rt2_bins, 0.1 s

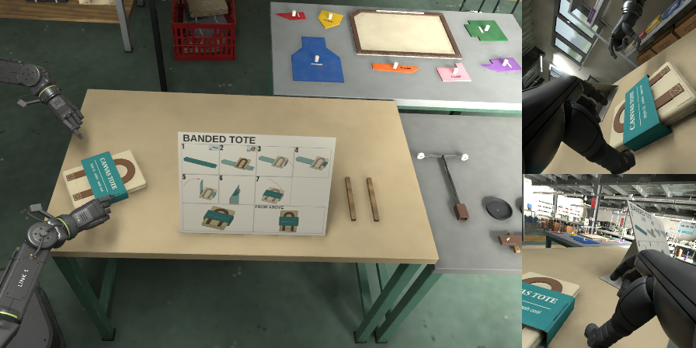R 521 -189 105, 44 51 -74, 89 -17 42, 44, tips 13 0 100, 13 77 102, 5 37 62, -8 34 55, -18 33 50. L 556 95 108, 22 -40 -89, -11 90 -43, 48, tips 13 2 103, 12 -81 104, 5 -37 62, -9 -33 55, -18 -33 50. Base. Camera 446 -974 1157, 38 49 -79, 83 -55 6

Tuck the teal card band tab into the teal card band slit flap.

0 127 126 131 128 128 128 101 128 126 129 128 130 130 128 128 128 128 128 128 128 128 128 127 130 131 128 128 128 92 128 129 128 128 127 128 128 128 128 128 128 128 128 128 128 128 128 128
